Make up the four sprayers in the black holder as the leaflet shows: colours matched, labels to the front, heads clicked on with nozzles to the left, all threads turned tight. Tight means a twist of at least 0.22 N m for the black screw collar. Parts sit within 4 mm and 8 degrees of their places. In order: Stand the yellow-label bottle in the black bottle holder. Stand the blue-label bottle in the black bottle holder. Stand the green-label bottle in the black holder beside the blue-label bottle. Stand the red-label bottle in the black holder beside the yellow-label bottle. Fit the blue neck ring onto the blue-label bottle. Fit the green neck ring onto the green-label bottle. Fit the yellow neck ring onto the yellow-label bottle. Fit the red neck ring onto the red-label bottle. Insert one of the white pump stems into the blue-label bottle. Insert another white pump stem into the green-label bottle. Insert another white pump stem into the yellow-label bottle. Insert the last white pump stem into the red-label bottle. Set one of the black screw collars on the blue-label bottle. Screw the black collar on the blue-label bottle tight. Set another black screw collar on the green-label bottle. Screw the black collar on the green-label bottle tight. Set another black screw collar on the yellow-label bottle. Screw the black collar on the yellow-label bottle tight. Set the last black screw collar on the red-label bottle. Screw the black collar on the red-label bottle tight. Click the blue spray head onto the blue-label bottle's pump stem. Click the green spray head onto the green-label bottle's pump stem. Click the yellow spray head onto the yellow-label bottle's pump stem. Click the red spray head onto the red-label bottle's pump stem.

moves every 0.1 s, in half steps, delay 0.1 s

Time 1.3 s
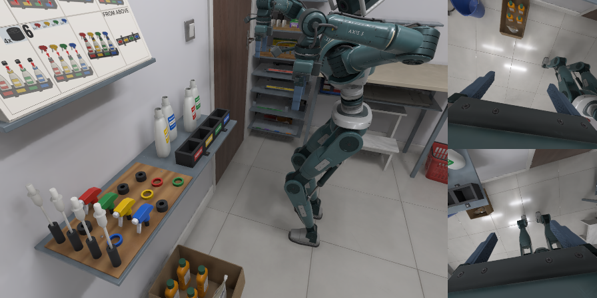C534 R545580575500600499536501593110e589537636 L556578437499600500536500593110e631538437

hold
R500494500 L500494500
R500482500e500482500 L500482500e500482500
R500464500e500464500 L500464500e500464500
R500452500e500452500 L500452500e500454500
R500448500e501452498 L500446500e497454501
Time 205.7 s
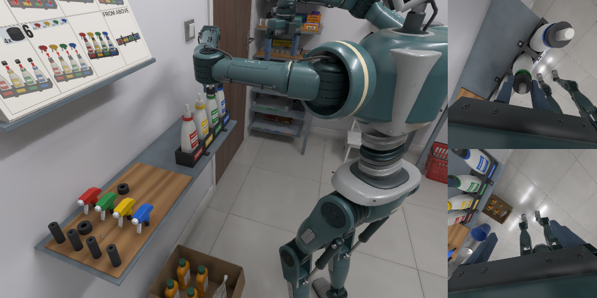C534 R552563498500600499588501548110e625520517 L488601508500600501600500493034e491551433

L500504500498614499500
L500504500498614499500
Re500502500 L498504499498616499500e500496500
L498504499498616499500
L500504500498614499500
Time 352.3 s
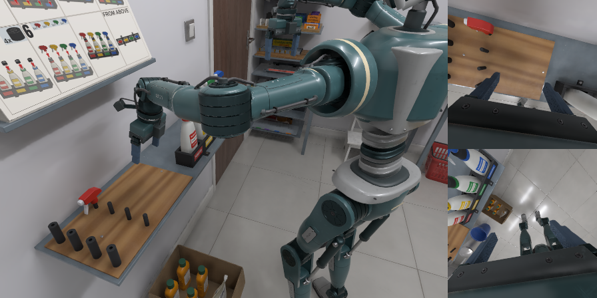C534 R553563499500600499587501549110e625519518 L439614414476597509536500593090e501546354

L422544441
L417536443500500500500
L410522446
L405510453
L413502463
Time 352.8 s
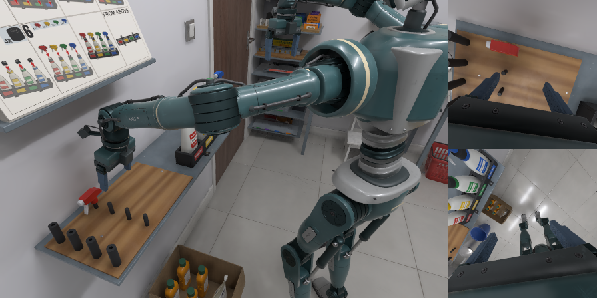C534 R553563499500600499587501549110e625519518 L418625398476597509535500593090e496549362

L426498474500500500500
L446500483
L468508493
L485510499
hold
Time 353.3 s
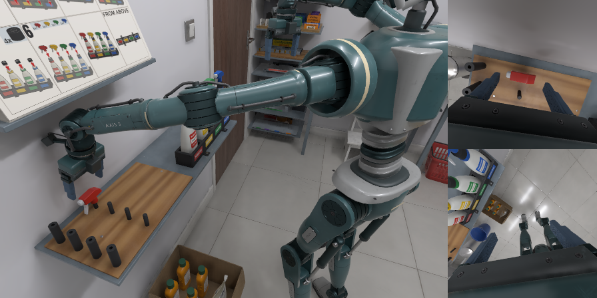C534 R553563499500600499587501549110e625519518 L401626391476597509536500593090e488557380

L498500499
hold
hold
L501516503
L501532503502498501500
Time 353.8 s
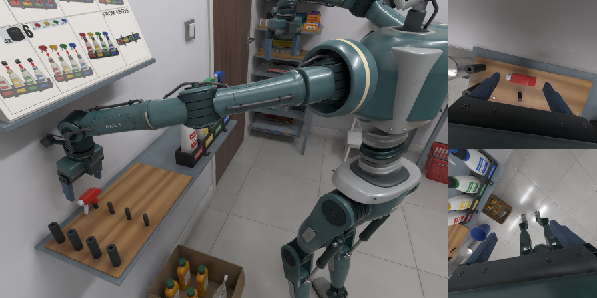C534 R553563499500600499587501549110e625519518 L401627391476597509535500594090e487558382

L500542504
L499542502
L499538502
L500528500e497542563
L502516501e497532552
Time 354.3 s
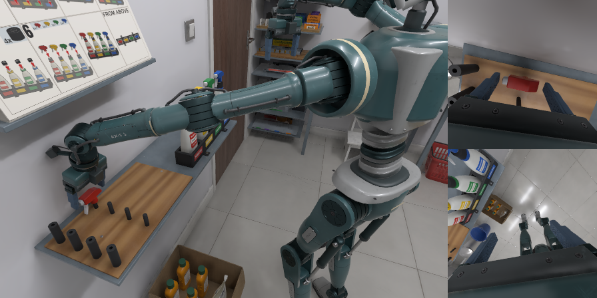C534 R553563499500600499587501549110e625519518 L401636392475596509534500594090e487564389

Le498514523
hold
L500500500500500500472
hold
hold
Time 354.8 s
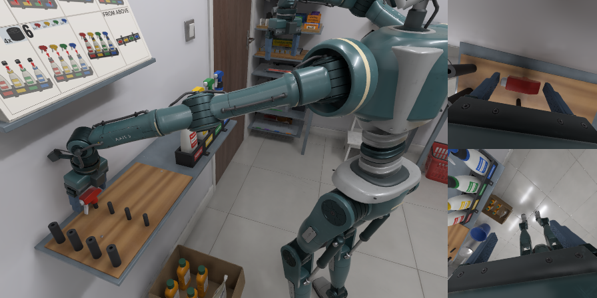C534 R553563499500600499587501549110e625519518 L401638392475597509534500594089e487568395

hold
hold
hold
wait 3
L498482499e498472457
L499464497e500454431
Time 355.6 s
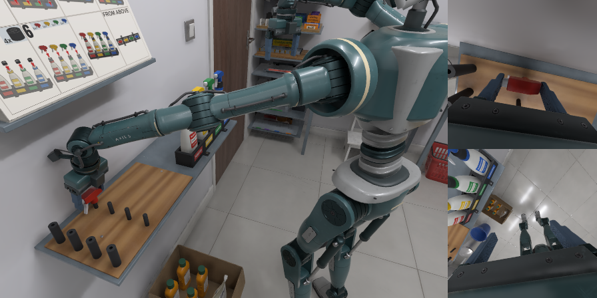C534 R553563499500600499587501549110e625519518 L401638392476597509534500594073e487568395

L504454502
L513462506
L528474516
L546484524
L562486536
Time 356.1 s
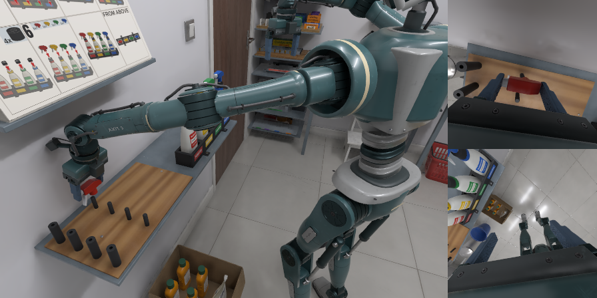C534 R552563499500600499587501549110e625519518 L403629393475597509534500594073e489557378

L579484549
L588480557
L591476561
L588472562
L584466562498500499500
